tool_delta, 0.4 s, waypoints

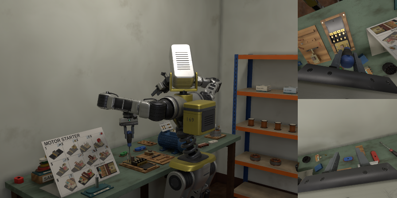R 47 293 2269, -59 62 51, 66 0 75, 50. L -126 524 1959, 4 100 -9, -95 1 -32, 32. Base. Camera 717, 0 14 99, 100 0 0

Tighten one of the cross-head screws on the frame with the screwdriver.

R500500500 L500499499510499395491 B500500500
